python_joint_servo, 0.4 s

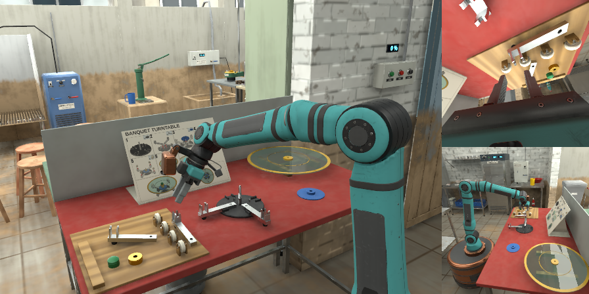R joints -23 2 105 33 63 -80, 621 356 118, -1 53 -85, -100 -1 0, 37. Camera -443 540 626, 91 -29 -30, -31 -95 -3
arm.servo_j([-0.402, 0.043, 1.834, 0.579, 1.105, -1.403])
arm.gripper.move(0.037)

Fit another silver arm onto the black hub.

arm.servo_j([-0.619, 0.058, 1.845, 0.560, 0.857, -1.082])
